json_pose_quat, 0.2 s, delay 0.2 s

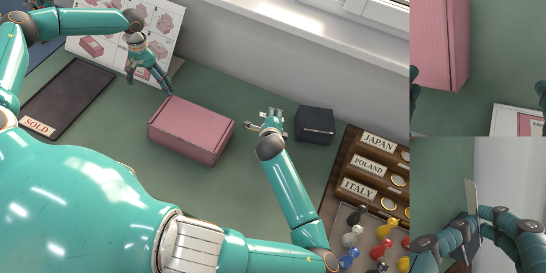R 628 -235 934, 87 19 -45, 44 9 89, 0, tips 0 -6 145, 12 6 147, -12 7 146. L 589 166 894, 3 -24 -97, 0 97 -24, 126, tips 0 75 145, 12 -74 147, -12 -74 146. Base. Camera -273 -330 1861, 61 20 -77, 44 -89 11
{"right": {"position": [0.628, -0.235, 0.934], "rotation": [0.327, 0.538, 0.661, 0.408], "gripper": 0.000, "thumb": [0.000, -0.006, 0.145], "index": [0.012, 0.006, 0.147], "middle": [-0.012, 0.007, 0.146]}, "left": {"position": [0.589, 0.166, 0.894], "rotation": [0.017, -0.002, 0.993, -0.120], "gripper": 0.126, "thumb": [0.000, 0.075, 0.145], "index": [0.012, -0.074, 0.147], "middle": [-0.012, -0.074, 0.146]}, "base": [0.000, 0.000, 0.000]}

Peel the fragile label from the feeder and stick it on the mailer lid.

{"right": {"position": [0.584, -0.148, 0.935], "rotation": [0.347, 0.563, 0.637, 0.396], "thumb": [0.000, 0.008, 0.138], "index": [0.012, -0.007, 0.140], "middle": [-0.012, -0.004, 0.141]}, "left": {"thumb": [0.000, 0.076, 0.145], "index": [0.012, -0.074, 0.146]}}
